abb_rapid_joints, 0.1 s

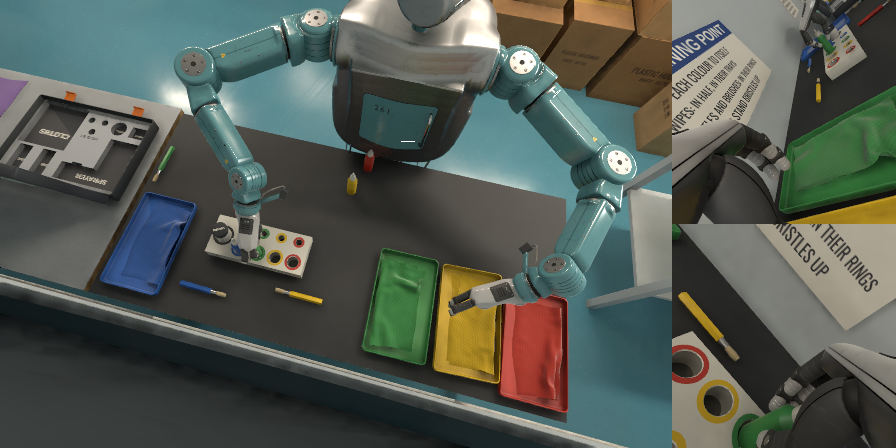R joints 95 60 -105 106 48 -50 58, 557 -296 88, 3 -5 -100, 99 10 3, 21, tips 16 27 124, 22 61 125, 4 65 125. L joints 79 57 -74 81 113 -51 -53, 581 272 142, 14 -13 -98, -46 87 -18, 64, tips 15 -7 124, 21 -86 125, 4 -86 125. Torso joints 285. Base. Camera 805 -18 1003, -38 -8 -92, -24 97 2
T_ROB_R: MoveAbsJ [95.0,59.6,-105.4,105.5,47.6,-49.7,58.5], vmax, fine, tool0;
T_ROB_R: g_MoveTo 20.7;
T_ROB_R: Set_thumb [15.9,27.2,124.4];
T_ROB_R: Set_index [21.5,60.9,125.2];
T_ROB_R: Set_middle [4.2,65.0,125.3];
T_ROB_L: MoveAbsJ [79.2,56.8,-74.3,80.8,113.5,-51.4,-52.9], vmax, fine, tool0;
T_ROB_L: g_MoveTo 63.9;
T_ROB_L: Set_thumb [15.2,-7.4,124.0];
T_ROB_L: Set_index [21.4,-86.4,125.3];
T_ROB_L: Set_middle [3.8,-86.3,125.1];
Set_torso [285.4];
Set_base [0.0,0.0,0.0];

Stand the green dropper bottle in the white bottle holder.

T_ROB_R: MoveAbsJ [93.4,59.1,-105.5,104.8,45.6,-48.9,59.6], vmax, fine, tool0;
T_ROB_R: g_MoveTo 6.2;
T_ROB_R: Set_thumb [16.9,41.6,120.5];
T_ROB_R: Set_index [20.7,52.1,122.3];
T_ROB_R: Set_middle [4.1,58.3,123.3];
T_ROB_L: g_MoveTo 63.8;
T_ROB_L: Set_thumb [15.2,-7.7,124.0];
T_ROB_L: Set_index [21.3,-85.9,125.3];
T_ROB_L: Set_middle [3.8,-86.0,125.0];
Set_base [0.0,0.2,0.0];
